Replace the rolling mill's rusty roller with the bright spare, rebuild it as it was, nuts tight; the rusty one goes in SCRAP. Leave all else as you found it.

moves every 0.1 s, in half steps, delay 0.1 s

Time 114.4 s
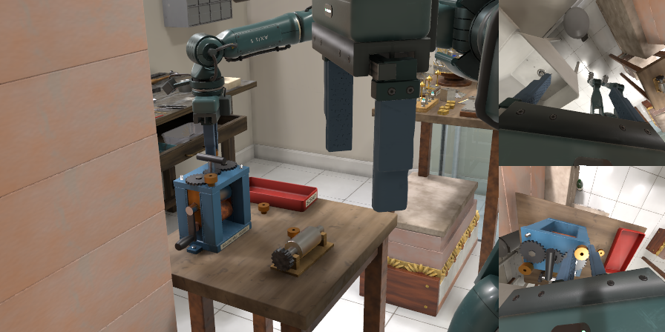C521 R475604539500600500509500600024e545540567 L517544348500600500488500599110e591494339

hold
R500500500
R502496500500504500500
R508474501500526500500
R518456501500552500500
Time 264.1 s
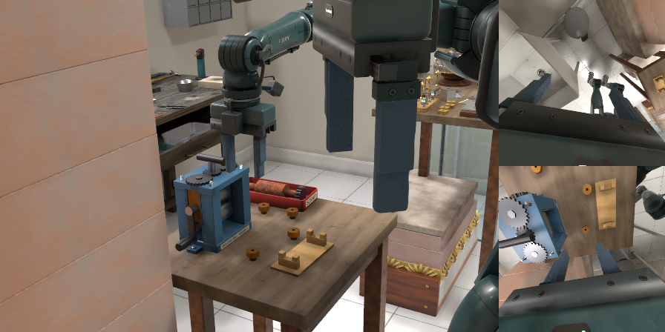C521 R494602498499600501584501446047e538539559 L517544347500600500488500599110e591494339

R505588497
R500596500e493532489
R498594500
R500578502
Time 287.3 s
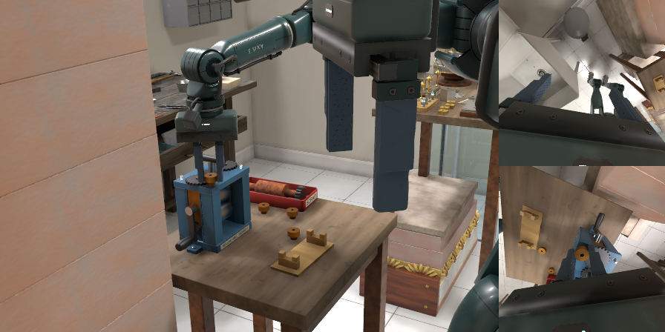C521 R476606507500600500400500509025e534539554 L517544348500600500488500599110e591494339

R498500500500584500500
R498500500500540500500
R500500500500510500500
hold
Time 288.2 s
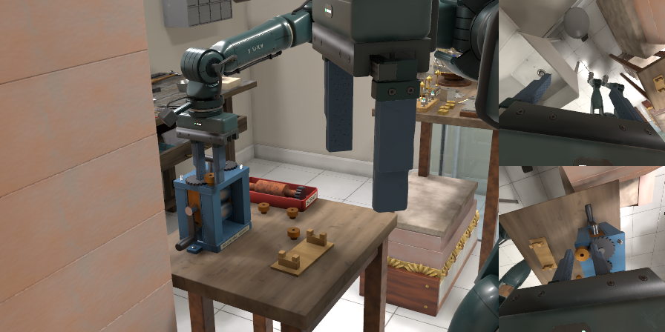C521 R476606507500600500416500555034e534539554 L517544348500600500488500599110e591494339

R500500500500474500500
R500500500500432500500
R500500500500404500500
R500500500502394500500
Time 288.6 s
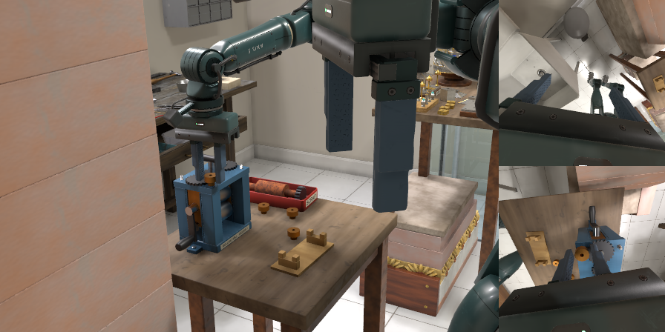C521 R476606507500600500406500533033e534539554 L517544348500600500488500599110e591494339

R500500502502392500500
R500500500500392500500e500498498
R498500500500394500500
R498500500500392502500
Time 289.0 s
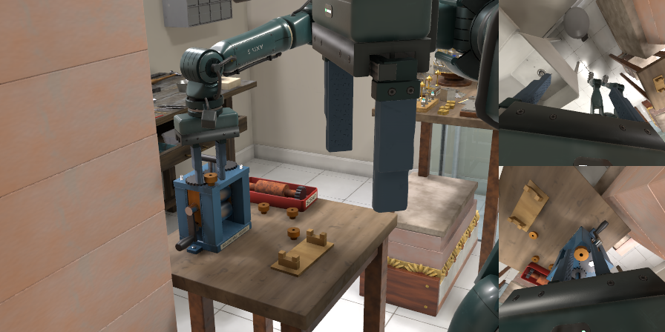C521 R476606507500600500407501463033e534540554 L517544348500600500488500599110e591494339

R500500500500390502500
R500500500500392500500
R500500500500392500500
R500500500500392500500e498496500
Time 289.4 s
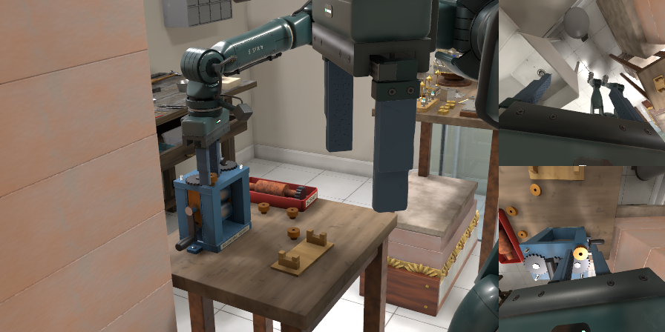C521 R476606507500600500474500403033e534540554 L517544348500600500488500599110e591494339

R502500500500392500500
R500500500500394500500
R500500500500394500500
R500500500500392500500
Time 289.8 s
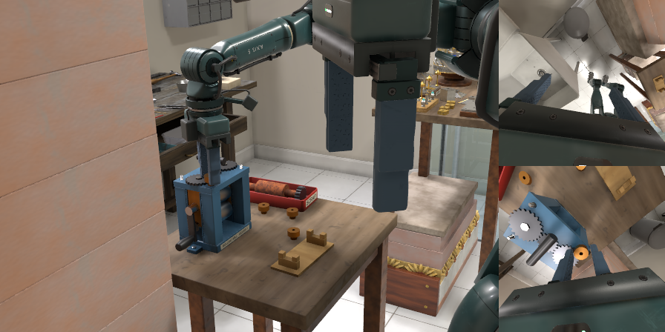C521 R476606507500600500553500415033e534540554 L517544348500600500488500599110e591494339

R500500500500392502500
R500500500500394502500
R500500500500392500500
R500500500502394500500e498494500
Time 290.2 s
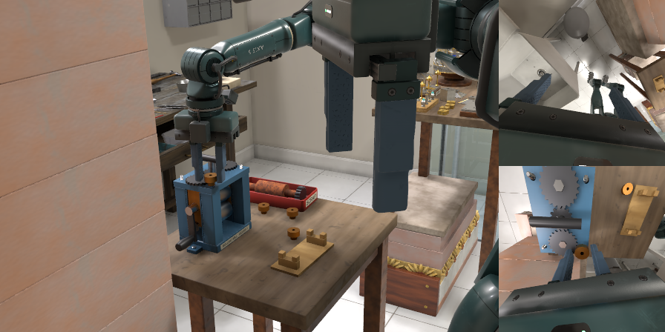C521 R476606507500600500598500481033e535541554 L517544348500600500488500599110e591494339

R500500500500392500500
R500500500500392500500
R500500500500394500500
R500500500500394500500
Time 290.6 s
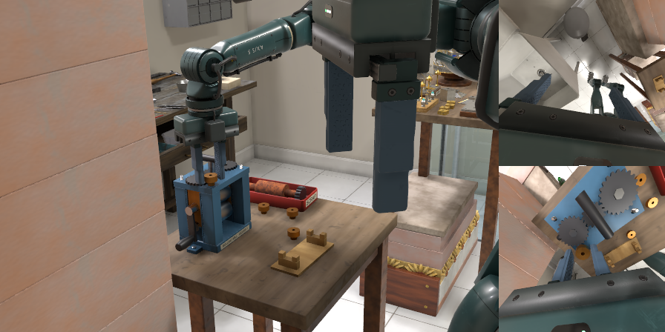C521 R476606507500600500580500559033e534541554 L517544347500600500488500599110e591494339

R500500500500394500500
R500500500500394500500
R500500500502394500500e500494500
R500500500502392502500
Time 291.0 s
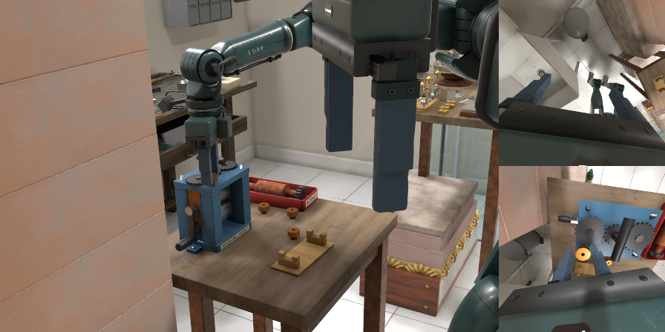C521 R476606507500600499512501599033e535541554 L517544348500600500488500599110e591494339

R500500500500416500500
R500500500500460500500
hold
R500500500500500500500
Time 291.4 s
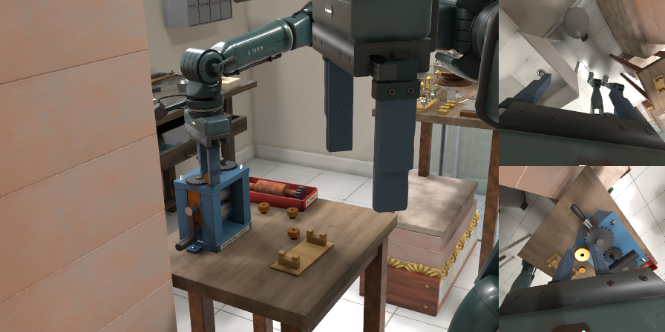C521 R476606507500600500455500589033e534541554 L517544348500600500488500599110e591494339

hold
R500500500500500500467
hold
hold
hold
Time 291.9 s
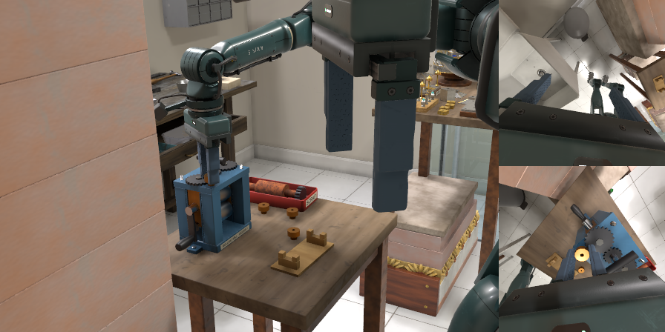C521 R476606508500600500455500589026e535541554 L517544348500600500488500599110e591494339

hold
hold
R500500500500526500500
R500500500500568500500
R500500498498598500500
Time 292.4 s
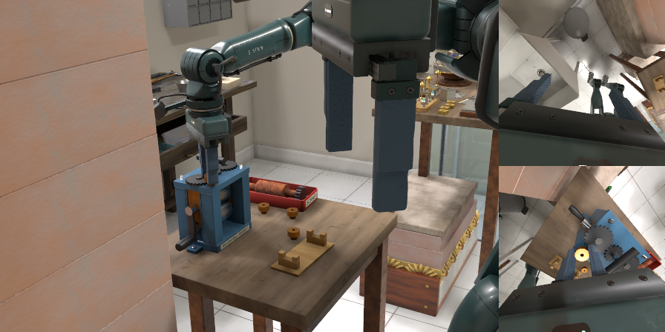C521 R476606508500600500462500592025e534541554 L517544348500600500488500599110e591494339

R500500498498606500500
R500500498498606500500e498492500
R501500496498608500500
R501500496498608500500
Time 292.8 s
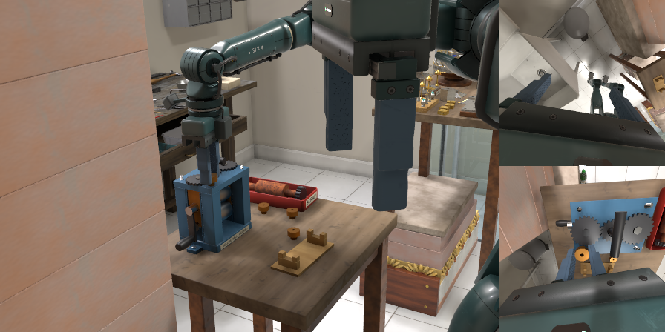C521 R476606508500600501547500588025e534540554 L517544348500600500488500599110e591494339

R501500496498606500500
R501500496498606500500
R499500494498606500500
R499500494498606500500
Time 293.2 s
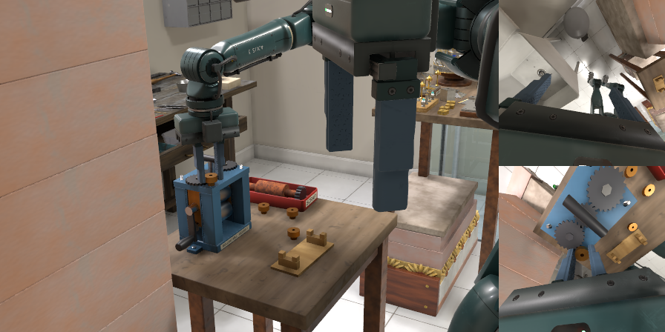C521 R476606508500600501597500525025e535540554 L517544348500600500488500599110e591494339

R499500494498606502500
R497500493498608502500
R497500493498608502500e498496500
R497500493498608502500
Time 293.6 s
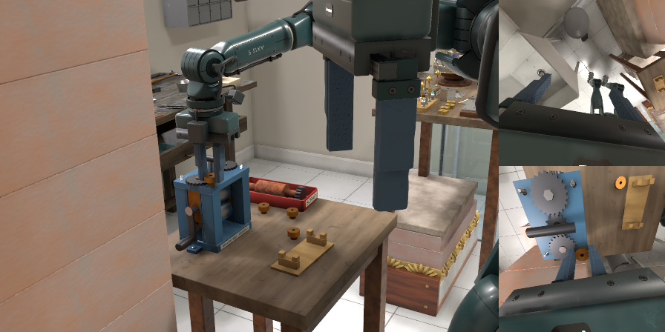C521 R477606508501600501584500446025e535541554 L517544348500600500488500599110e591494339

R495500495498606502500
R495500495500606502500
R495500495500608502500
R494500497500606502500e498494500
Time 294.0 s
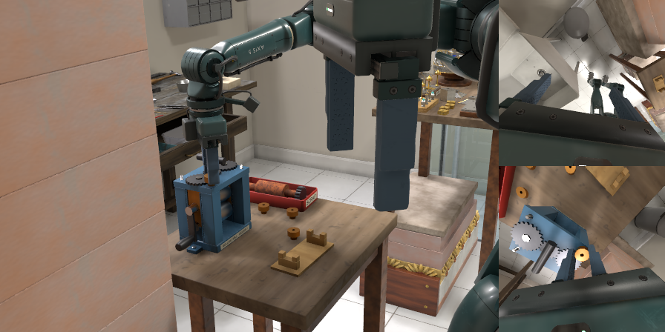C521 R477606508501600500528500404025e535540554 L517544348500600500488500599110e591494339

R494500497500608502500
R494500497500608502500
R494500499500606502500
R494500499500608502500
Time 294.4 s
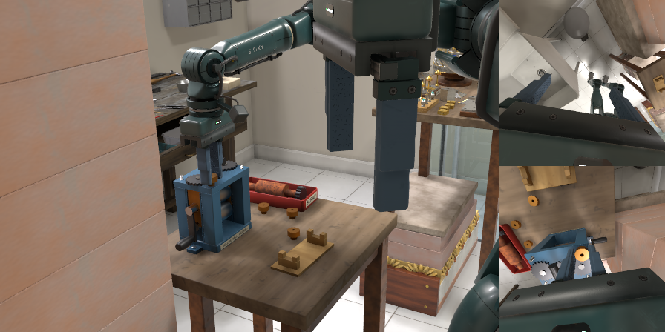C521 R477606507501600500440500420025e534540554 L517544348500600500488500599110e591494339

R494500499500608502500e498494498 Le500500502
R496500499500608500500
R496500501500606500500
R496500501500608500500
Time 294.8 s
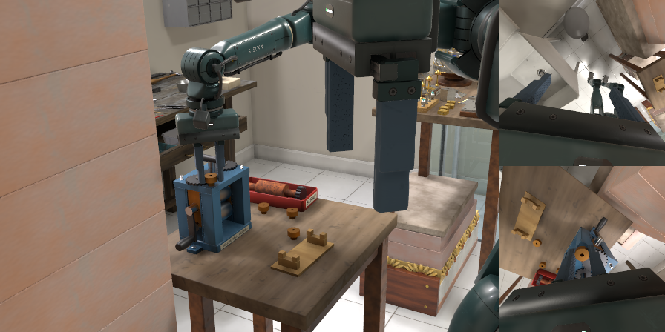C521 R477606507500600500401500489025e534539554 L517544348500600500488500599110e591494339

R498500502500606500500
R498500500500584500500
R498500500500540500500
hold
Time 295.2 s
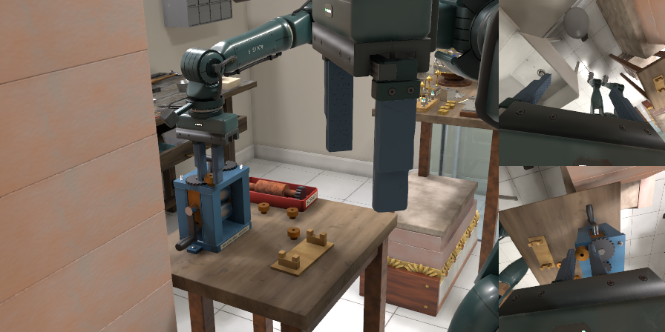C521 R476606507500600500416500554025e534540554 L517544348500600500488500599110e591494339

hold
R500500500500500500510
R500500500500500500508
hold
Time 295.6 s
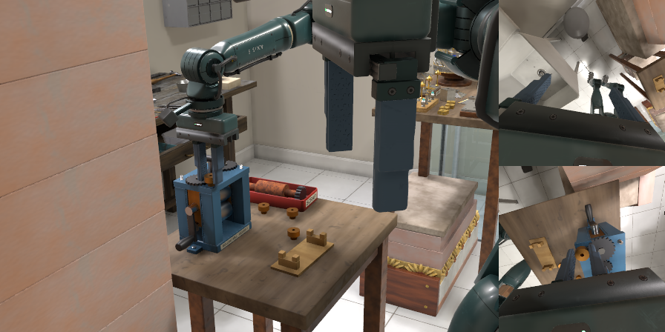C521 R476606507500600500416500555030e534540554 L517544348500600500488500599110e591494339

hold
R500500500500492500500
R500500500500456500500
R500500500500418500500e500496498
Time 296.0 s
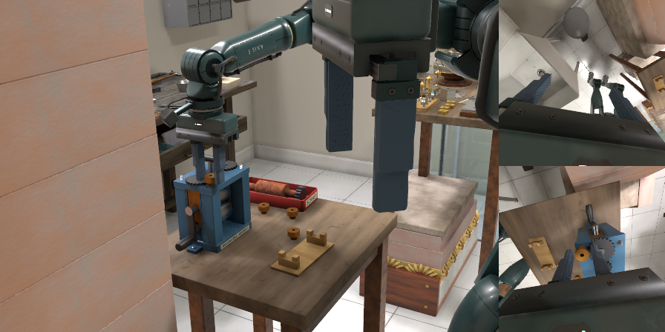C521 R476606507500600500413500549033e534540554 L517544348500600500488500599110e591494339

R500500502500402500500
R500500500500398500500
R500502500502398500500
R500500500502398500500
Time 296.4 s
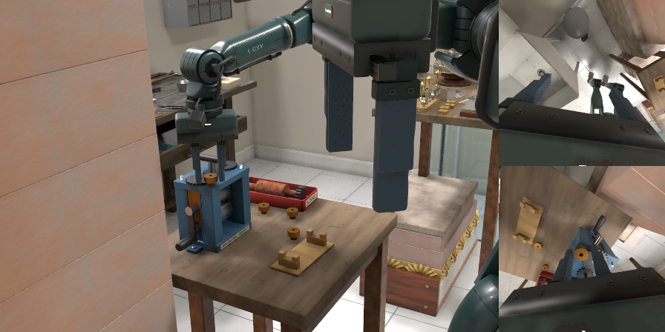C521 R476606507500600500403500476033e534539554 L517544348500600500488500599110e591494339

R500500500500398500500
R500500500500396500500
R500500500500396500500e500498502
R500500500500398500500
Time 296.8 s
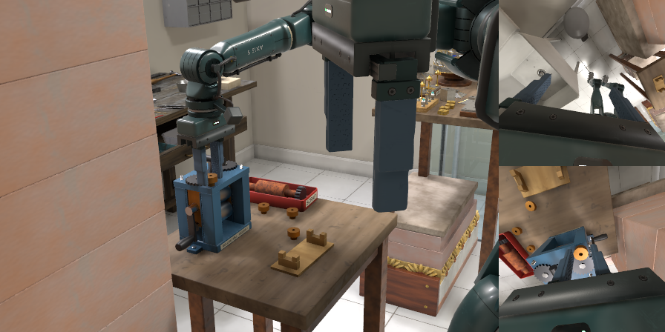C521 R476606507500600500448500415033e534540554 L517544348500600500488500599110e591494339

R500500500500398502500
R500502500500398500500
R500500500500396500500
R500500500500396500500
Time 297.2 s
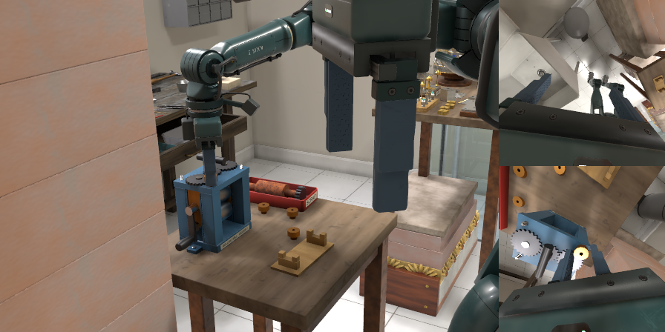C521 R476606507500600500524500403033e534540554 L517544348500600500488500599110e591494339

R500500500500400500500e498496500
R500500500500406500500
R500498500500442500500
R500500500500478500500
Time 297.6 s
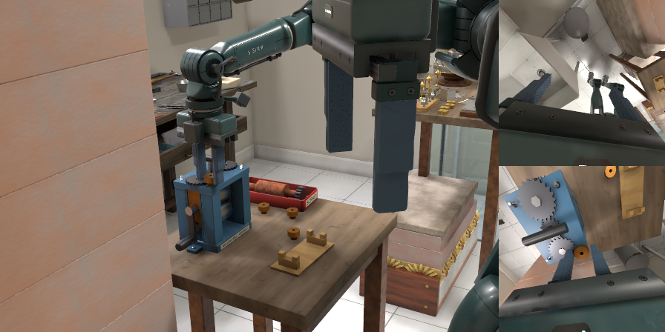C521 R476606507500600500578500438033e534540554 L517544348500600500488500599110e591494339

hold
hold
R500500500500502500467
hold
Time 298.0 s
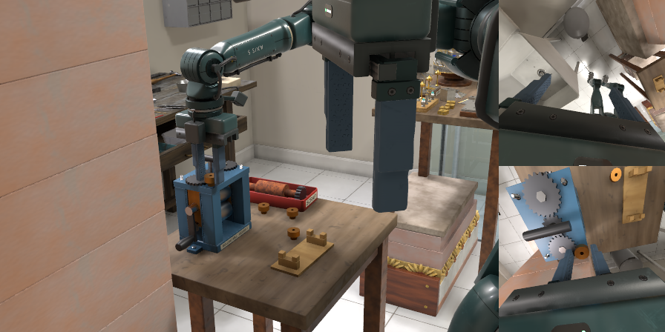C521 R476606507500600500584500446033e534540554 L517544348500600500488500599110e591494339

hold
hold
R500500500500506500500
R500500500500542500500
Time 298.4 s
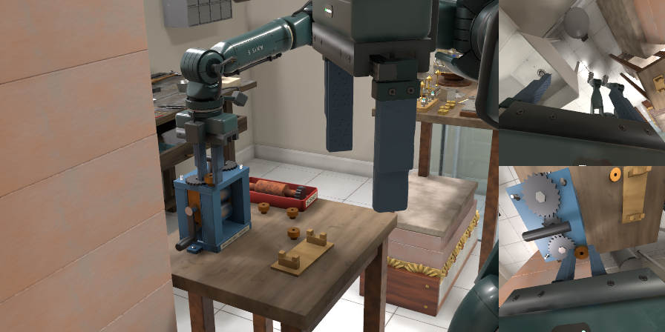C521 R476606507500600500583500445025e534540554 L517544348500600500488500599110e591494339

R500500500500582500500
R500500500500598500500
R500500500500600500500
R500500500500600500500e498494500
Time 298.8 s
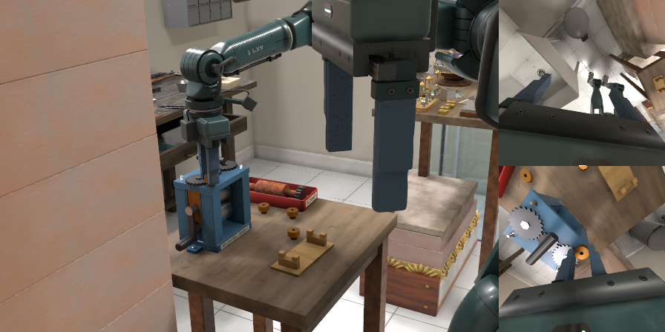C521 R476606508500600500546500411025e534541554 L517544348500600500488500599110e591494339

R500500498500600500500
R500500498500600500500
R500500498498602500500
R501500496498600500500
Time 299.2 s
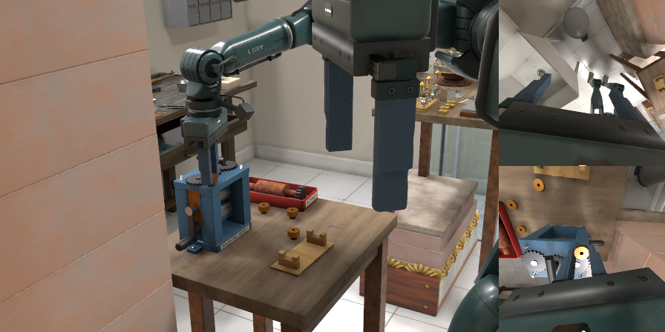C521 R476606508500600500463500407025e534540554 L517544348500600500488500599110e591494339

R501500496498600500500
R501500496498600500500e498494498 Le500502500
R501500494498600500500
R499500494498600500500
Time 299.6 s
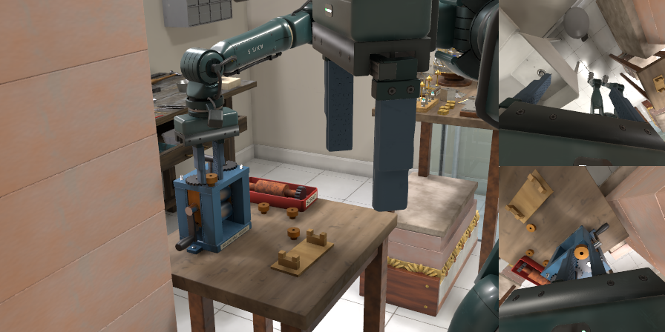C521 R476606508500600500409500459025e534540554 L517544348500600500488500599110e591494339

R499500496500596500500
R496500499500560500500
hold
R498500500
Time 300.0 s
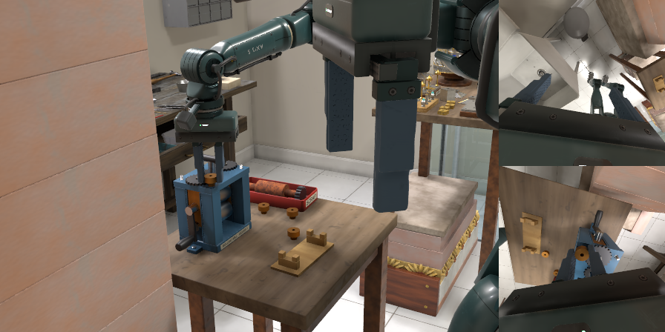C521 R476606507501600500401501511025e534539554 L517544347500600500488500599110e591494339

hold
R498500500500504502514
hold
hold
hold
